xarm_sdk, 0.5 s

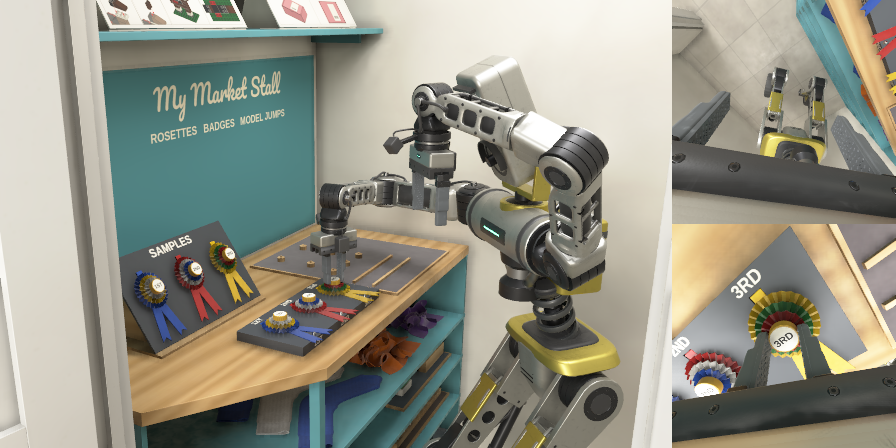R 403 -268 921, 0 0 -100, -92 -39 0, 30. L 313 135 1192, 0 0 -100, 0 -100 0, 110. Base. Camera 789 1346 1533, -23 -93 -27, -97 24 0
right.set_servo_cartesian([403.0, -268.2, 920.8, -179.9, 0.1, -67.2])
right.set_gripper_position(234)
left.set_servo_cartesian([313.5, 135.3, 1191.5, 179.9, 0.0, 0.0])
left.set_gripper_position(850)
base.move(0.0, 0.0, 0.0)

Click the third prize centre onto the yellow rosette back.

right.set_servo_cartesian([403.0, -267.9, 921.4, -180.1, 0.2, -67.2])
right.set_gripper_position(0)
left.set_servo_cartesian([313.5, 135.2, 1191.7, 179.9, 0.0, 0.0])
base.move(-0.2, 0.0, 0.0)
